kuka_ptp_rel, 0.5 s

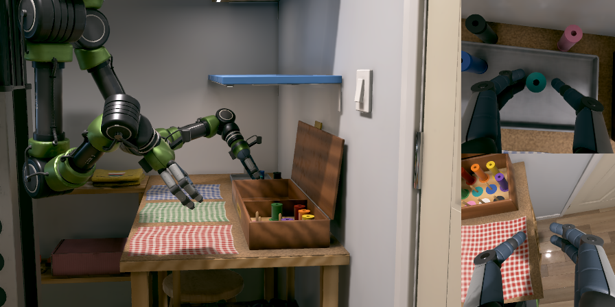R joints 49 -13 136 61 -115 63, 394 -358 145, 61 -4 -79, -8 -100 -1, 38, tips 0 -29 146, 12 27 146, -12 27 147. L joints 30 19 84 49 -97 58, 627 396 42, 50 0 -86, 0 -100 1, 43, tips 0 30 146, 12 -29 147, -12 -29 147. Torso joints 578. Base. Camera 383 -1587 410, 7 99 -14, 100 -8 -1

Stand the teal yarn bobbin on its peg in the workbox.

L: GRIP(21.2)
L: SET_thumb({thumb_x 0.0, thumb_y -7.8, thumb_z 0.0})
L: SET_index({index_x 0.0, index_y 7.2, index_z 0.0})
L: SET_middle({middle_x 0.0, middle_y 6.3, middle_z 0.0})
